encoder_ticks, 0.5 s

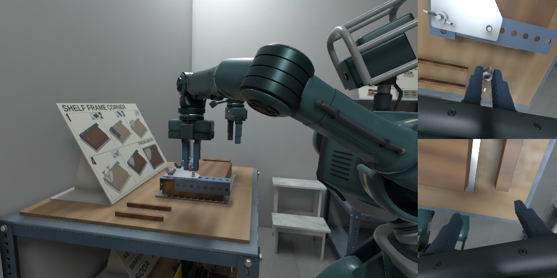R joints 142 48 -124 103 -57 91 21, 418 -247 997, 0 0 -100, 41 -91 0, 80. L joints 119 20 -106 79 -62 91 -36, 499 83 968, 0 0 -100, -100 2 0, 15. Torso joints 249. Base. Camera 337 688 1133, 19 -97 -15, -98 -19 2
3665,2593,634,3222,1400,3078,2290,80,3406,2276,838,2944,1343,3079,1636,15,249,0,0,2048

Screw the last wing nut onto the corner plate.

3665,2596,634,3223,1400,3079,2288,80,3380,2168,854,2849,1342,3079,1644,8,249,0,0,2048
